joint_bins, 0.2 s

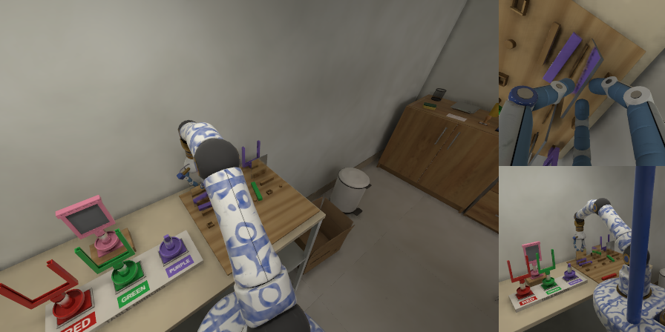R joints 11 50 1 63 0 67 -9, 645 -106 986, 0 0 -100, 100 -1 0, 20, tips 0 -18 147, 16 9 147, -16 9 147. Torso joints 584. Base. Camera 9 101 1618, 62 -45 -65, -59 -81 0

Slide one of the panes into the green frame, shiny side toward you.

128 130 128 130 128 124 128 37 128 128 128 128 128 128 128 128 128 128 128 128 128
